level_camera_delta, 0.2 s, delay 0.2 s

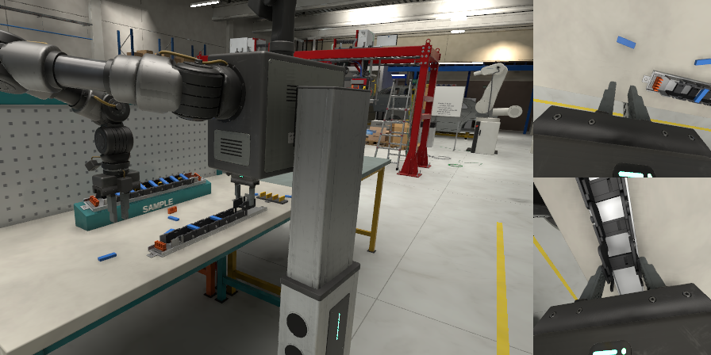R -74 412 1303, 1 100 0, -83 0 56, 57. L -390 331 868, 0 100 0, 56 0 83, 22. Base. Camera 476, 1 23 97, 100 -4 0

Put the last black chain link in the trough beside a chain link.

R500524500500500500491 L500500500 B500500500
